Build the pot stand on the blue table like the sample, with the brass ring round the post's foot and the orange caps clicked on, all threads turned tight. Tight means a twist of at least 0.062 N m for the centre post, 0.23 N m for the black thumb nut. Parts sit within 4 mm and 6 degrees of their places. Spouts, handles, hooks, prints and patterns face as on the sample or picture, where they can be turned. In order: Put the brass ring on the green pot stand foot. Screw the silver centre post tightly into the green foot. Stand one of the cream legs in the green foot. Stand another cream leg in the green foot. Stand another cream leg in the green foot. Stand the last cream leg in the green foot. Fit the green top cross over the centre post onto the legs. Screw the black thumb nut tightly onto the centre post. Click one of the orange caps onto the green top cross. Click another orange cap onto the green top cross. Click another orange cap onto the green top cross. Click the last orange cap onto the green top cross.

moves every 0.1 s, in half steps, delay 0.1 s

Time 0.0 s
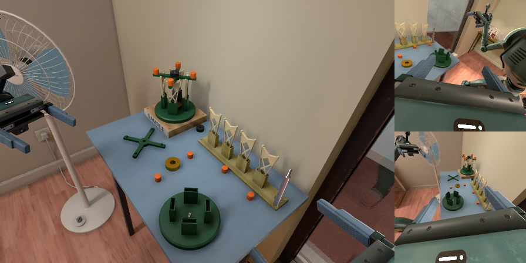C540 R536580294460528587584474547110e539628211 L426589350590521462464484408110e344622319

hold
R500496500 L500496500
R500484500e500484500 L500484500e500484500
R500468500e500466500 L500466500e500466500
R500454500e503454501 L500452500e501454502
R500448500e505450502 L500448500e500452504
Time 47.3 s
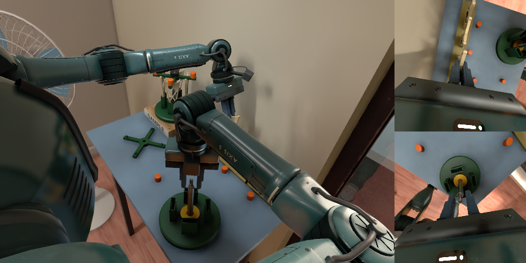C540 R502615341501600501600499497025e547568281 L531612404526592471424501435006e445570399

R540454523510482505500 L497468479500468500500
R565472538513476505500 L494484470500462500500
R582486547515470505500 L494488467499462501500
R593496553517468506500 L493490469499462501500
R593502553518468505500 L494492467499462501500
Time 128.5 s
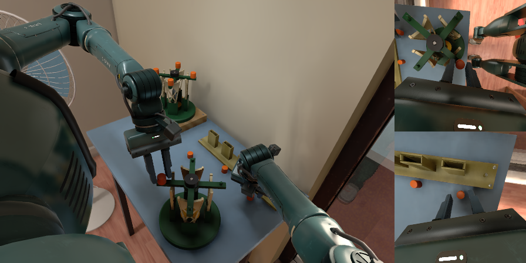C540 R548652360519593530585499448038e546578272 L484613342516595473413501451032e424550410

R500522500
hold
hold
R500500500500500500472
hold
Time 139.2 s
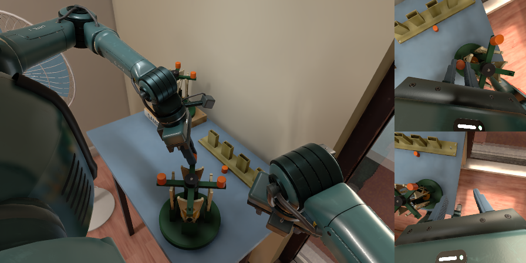C540 R543604311519593531586500448060e553554222 L502613360535594499497500400019e428551409

L499498501500500500513
hold
hold
hold
L501498501
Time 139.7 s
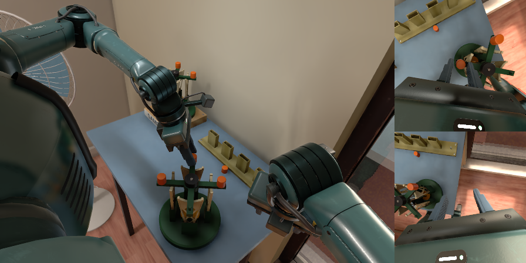C540 R543604311519593531586500448060e553554222 L502613360535594499498500400032e427551409

L503476503501494501500
L508458509501488501506
L525468524500482500500
L542494543500476500500
L557524556500468500500e527508491
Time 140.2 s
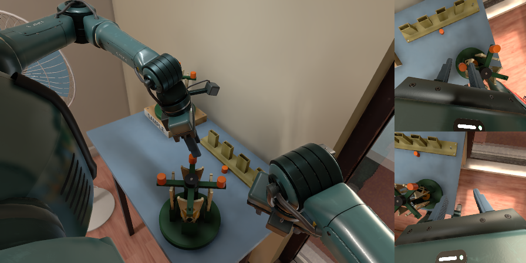C540 R543604311519593531586500448060e553554222 L507607365535594504510500401038e430549409

L565546562500464500500e533520489
L565562565501462499500e536530486
L561570563501460499500e540534482
R500500500 L554578556501460499500
L549584550501460499500
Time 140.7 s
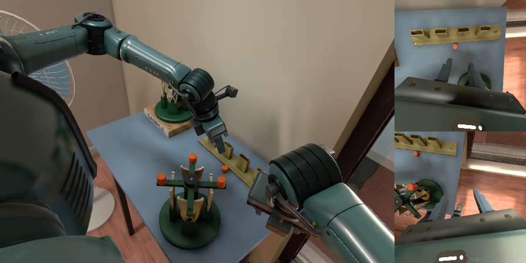C540 R543604311519593531586500448060e553554222 L524625383531594517547501412038e440556404

L538596538501460499500
L527598529500462497500
L514584515501470499500
L505562506501480499500
L500534500501490499500
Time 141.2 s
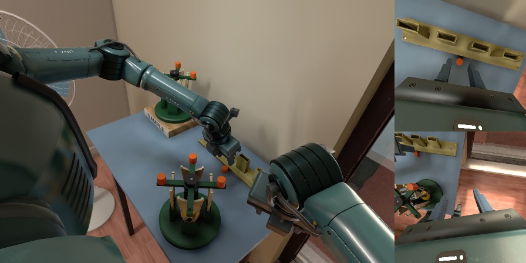C540 R543604311519593531586500448060e553554222 L529644389526593525568501427038e448569397

hold
L500502500
hold
L500504500
L501518499
L503532500
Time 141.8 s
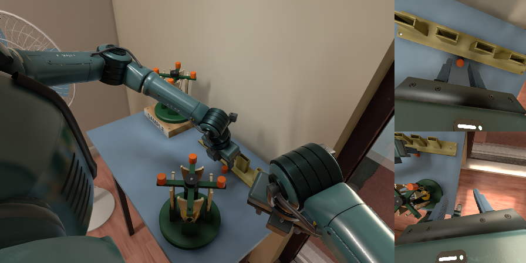C540 R543604311519593531586500448060e553554222 L529647389526593526569501428038e449571396

L503538500499498499500
L500534500
L500522500500500500500
L500508500
hold
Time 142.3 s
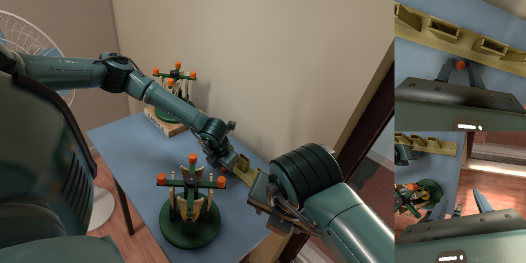C540 R543604311519593531586500448060e553554222 L530654389526593526569500428038e449574394

L500498497500500500472
hold
L500500500
hold
hold
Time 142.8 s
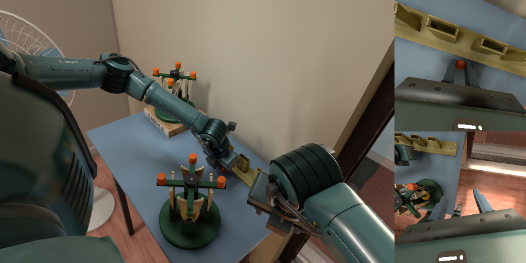C540 R543604311519593531586500448060e553554222 L530654389526593526569500428020e449574394

hold
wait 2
L500474500500504500500e498480510
L500444500500512500500e492462521
L501416501500520500500
L500404500500526500500
